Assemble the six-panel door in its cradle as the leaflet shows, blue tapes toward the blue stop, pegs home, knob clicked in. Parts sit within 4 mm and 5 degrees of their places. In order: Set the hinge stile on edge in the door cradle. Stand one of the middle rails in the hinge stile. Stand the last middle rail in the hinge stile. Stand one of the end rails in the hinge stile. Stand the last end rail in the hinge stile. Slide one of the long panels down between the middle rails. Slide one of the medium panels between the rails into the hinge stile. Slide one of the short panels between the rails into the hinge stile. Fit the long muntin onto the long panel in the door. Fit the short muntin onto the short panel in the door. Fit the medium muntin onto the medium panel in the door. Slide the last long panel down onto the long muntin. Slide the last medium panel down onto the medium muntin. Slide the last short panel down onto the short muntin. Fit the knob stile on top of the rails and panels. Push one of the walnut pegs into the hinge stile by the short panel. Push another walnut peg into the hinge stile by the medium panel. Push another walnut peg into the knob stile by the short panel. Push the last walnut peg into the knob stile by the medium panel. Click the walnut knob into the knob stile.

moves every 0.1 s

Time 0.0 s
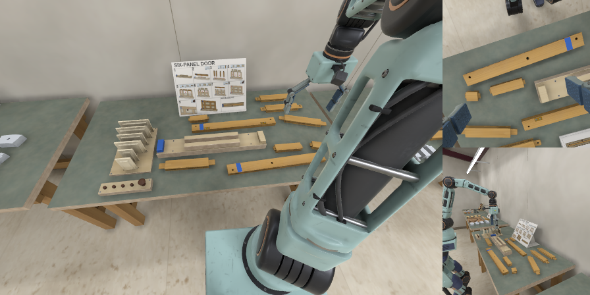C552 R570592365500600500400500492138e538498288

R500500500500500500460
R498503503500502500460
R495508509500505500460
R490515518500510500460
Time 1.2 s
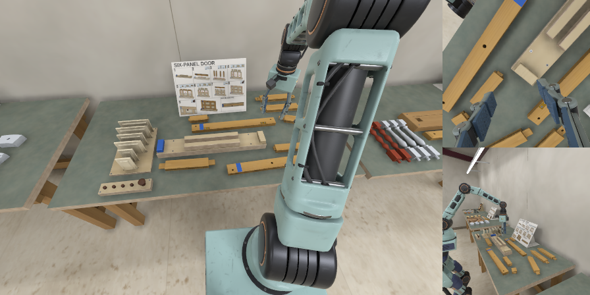C552 R550617394501600500414501551068e535510314

R476527528501519500500
R476527528501518500500
R475528528501519500500
R474529528501519500500
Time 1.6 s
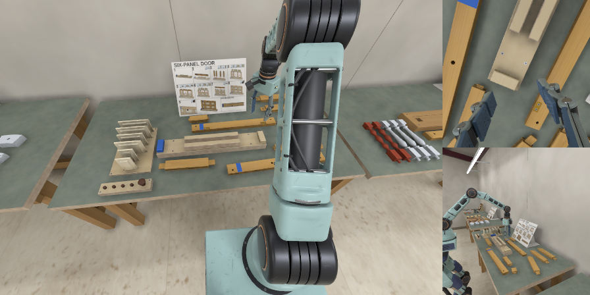C552 R539629406501600500432501573068e530520326

R475530527501519500500
R474531527501519500500
R474531527501518501500
R475532526501518501500
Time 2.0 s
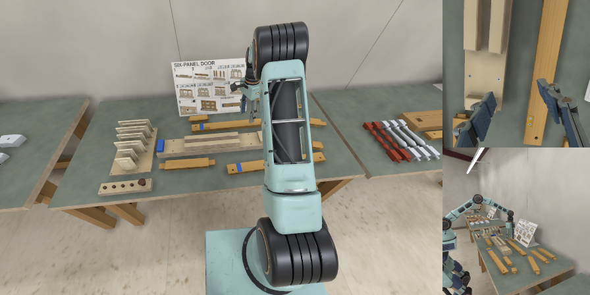C552 R529641416501600499452501588068e523534338

R475534525501518500500
R475535524501518500500
R476534523501517501500
R481530518501514501500
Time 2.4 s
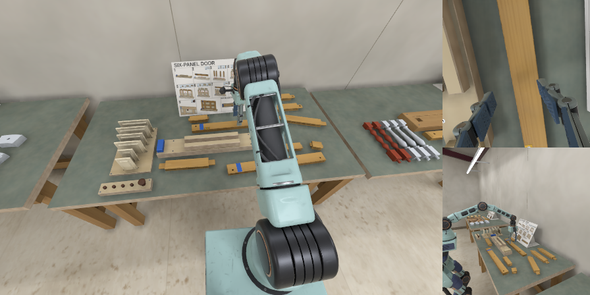C552 R517658428500600499480501598068e517552347

R488521512501510500500
R494510506501505500500
R498503502
R500500501501500501500
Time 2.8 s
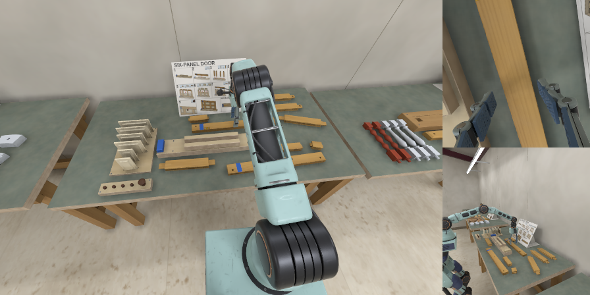C552 R515662430500600499487501599068e515560349

hold
hold
R500504500
R501509502501500500500
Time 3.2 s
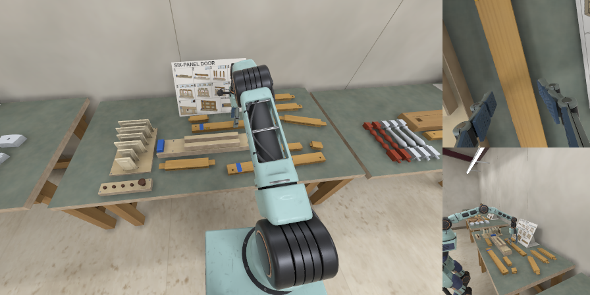C552 R515663430500600500487500599068e516560349

R501515502
R500518501
R500516500
R500510501
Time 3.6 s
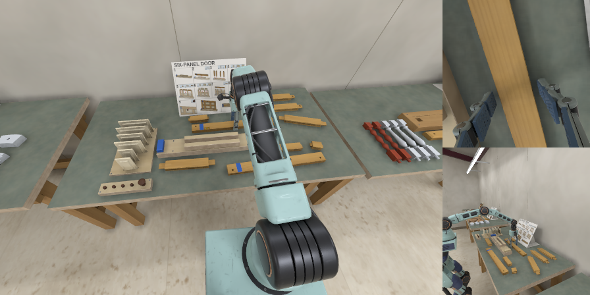C552 R515669431500600500487500599068e516564350

R500505500
hold
hold
R500500500500500500470
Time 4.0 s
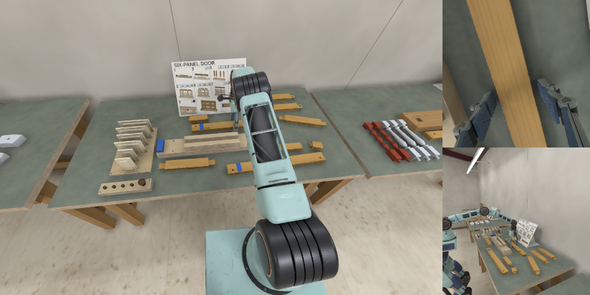C552 R515671431500600501487499599068e516565351

hold
hold
hold
hold
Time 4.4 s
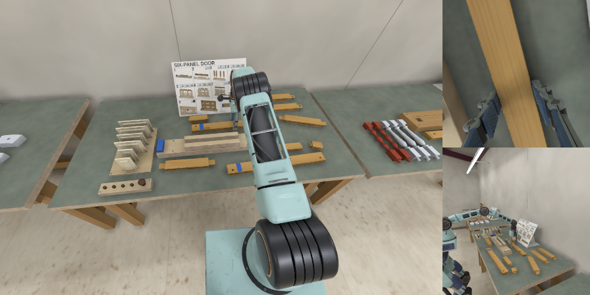C552 R515671431500600500487500599049e516565351

hold
hold
hold
R501490500
R501481501
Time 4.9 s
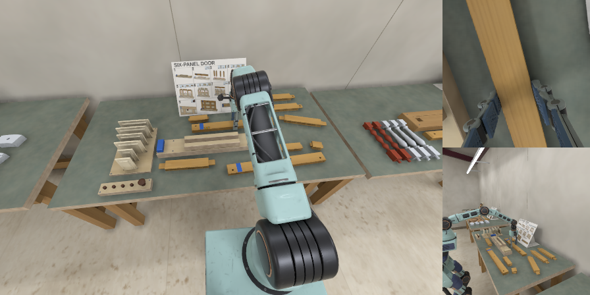C552 R515668431500600500487500599049e516564350

R500474502504500501500
R500474502507499502500
R501478503511499504500
R503484503515498505500
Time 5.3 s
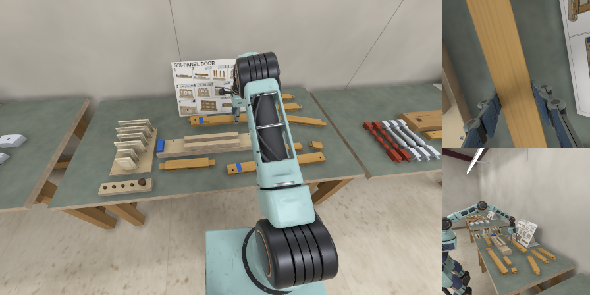C552 R515660432496599511486489598049e517551346

R504487501517498505500
R504486498518499505500
R504487496518499504500
R506488494518499504500
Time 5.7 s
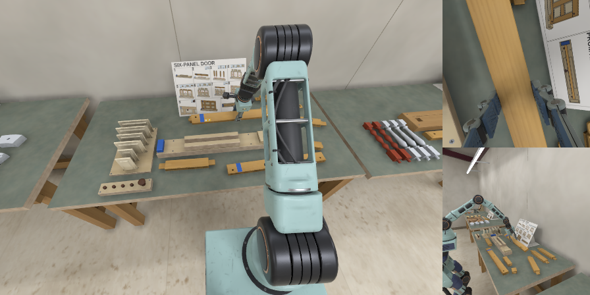C552 R517655431489592537485461591049e525534338

R506489492518499504500
R507490490518499504500
R507490489518500504500
R507489488519500505500
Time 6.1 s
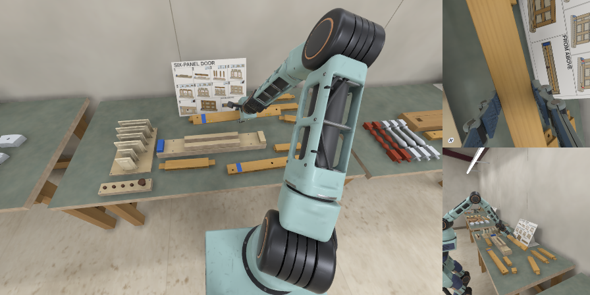C552 R520651426484576563487435575049e547529332

R507489486520500505500e569519486
R507490485520500505500e559524487
R506492482519500504500e551528489
R508493480519501504500e544531491
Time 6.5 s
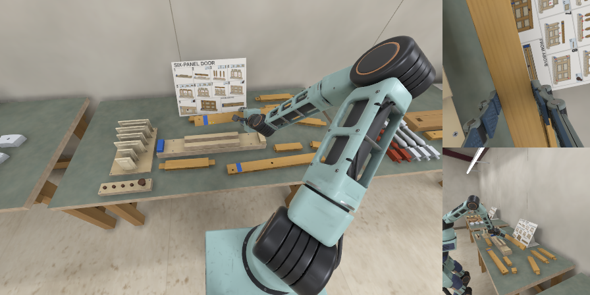C552 R523648420482557580491418556049e573538326

R509494477519502504500e539535493
R510495473520503504500e536540494
R510496470519503504500
R510499467519504504500
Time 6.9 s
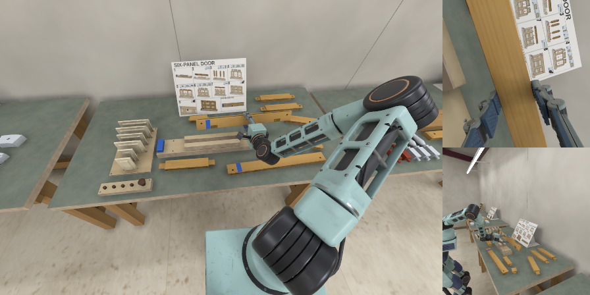C552 R528646406483527595498404527049e588554324

R511502462519505504500
R510504459518504505500
R509508463514504505500
R507512472510503504500
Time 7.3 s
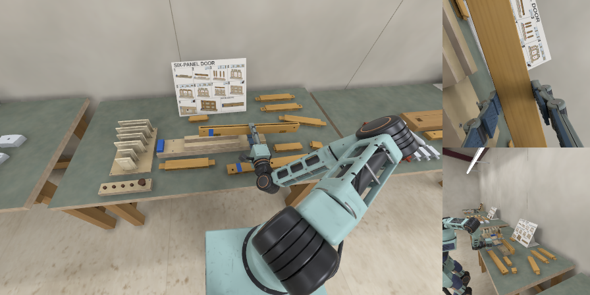C552 R532648390488503599506400504049e597577321

R503515484
R501516495502500500500
R500510500
R500504500
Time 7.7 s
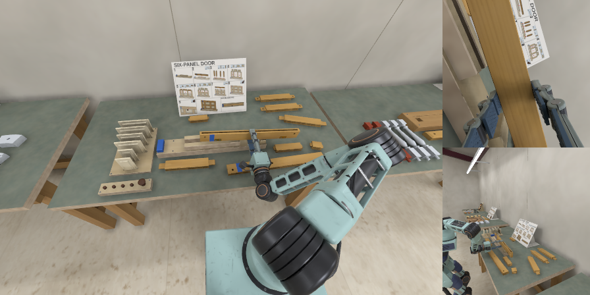C552 R533653388488500599507400501049e598587320

hold
hold
hold
R499501501
R499503502
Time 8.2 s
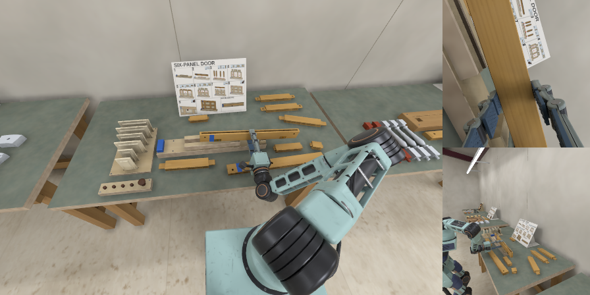C552 R532654388488500599507400501049e598587321

R499504501
R500505500
R500505500
R500505500
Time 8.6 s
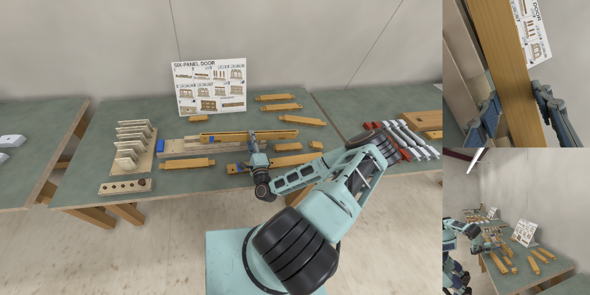C552 R532656388488500599507400501049e598589321

R500505500
R500504500
R500502500
hold
hold
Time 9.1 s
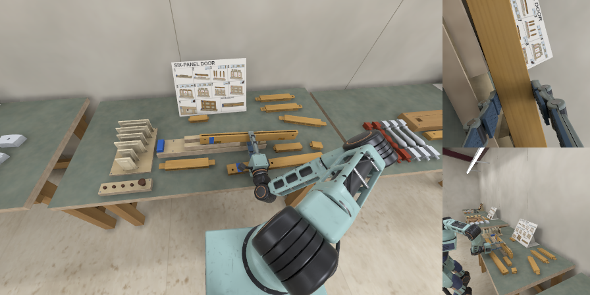C552 R532657388488500599505400500049e597591322

R500499500500500500500
hold
hold
hold
R500500500500500500510
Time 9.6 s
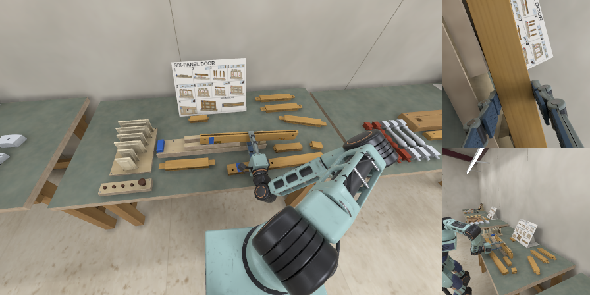C552 R532657388488500599505400501049e597590322

hold
hold
hold
R501501497
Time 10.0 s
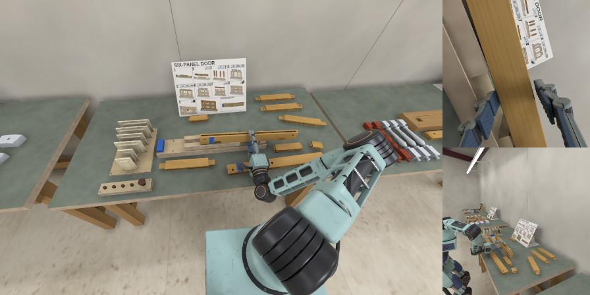C552 R532657388488500599505400501060e597590322

R502501488500501501500
R503501481499500501500
R503499480498496500500
R503496485497492498482
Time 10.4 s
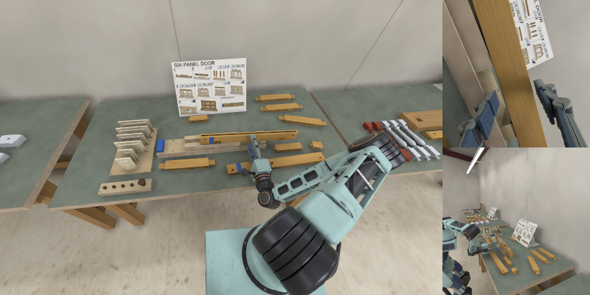C552 R533657381485502599505400503059e599590319

R503494490494488496500
R503492494492486495500
R503491495490486495500
R503491496489486494500
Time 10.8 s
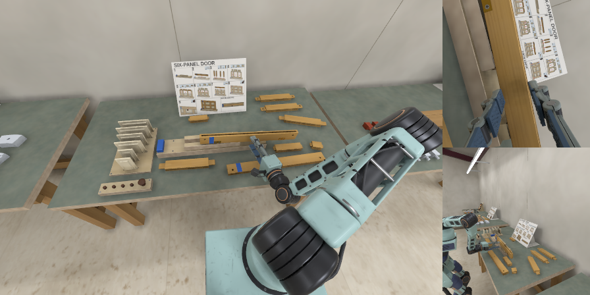C552 R535654378466516593496401516041e599568317

R502491497488487494500
R501491498486488494500
R501489498485490493500
R501488499485492492500
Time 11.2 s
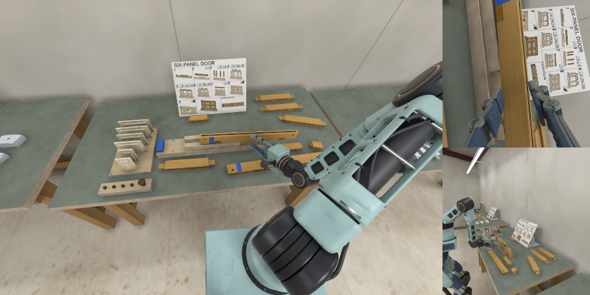C552 R536649377455538580483408534041e589541313

R500488500485493491500
R501488501484495490500
R501488501484498489500
R500488502485501488500
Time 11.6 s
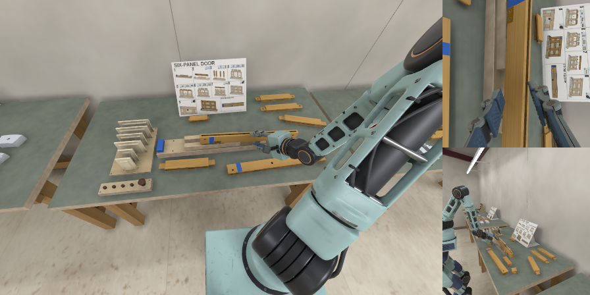C552 R536644377459562566467422553041e572518307

R499489503486503488500
R500489503487505488500
R501488504488507487500
R500488505489509487500
